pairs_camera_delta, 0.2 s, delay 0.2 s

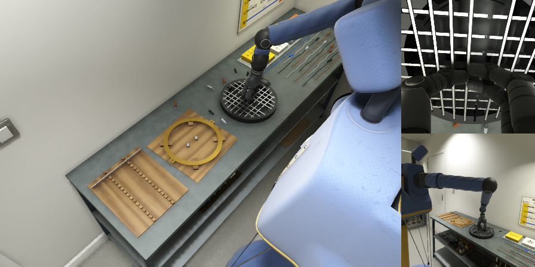R 264 -197 1676, -5 57 82, -68 58 -45, 0, tips 0 -11 159, 15 8 160, -15 8 162. Camera 1233, 0 -62 -79

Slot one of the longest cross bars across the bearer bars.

position x=+0 y=+0 z=+1 rotation rx=+0.1 ry=+0.0 rz=+0.1 grip=+5 thumb thumb_x=+0 thumb_y=-5 thumb_z=+0 index index_x=+0 index_y=+5 index_z=+0 middle middle_x=+0 middle_y=+5 middle_z=+0
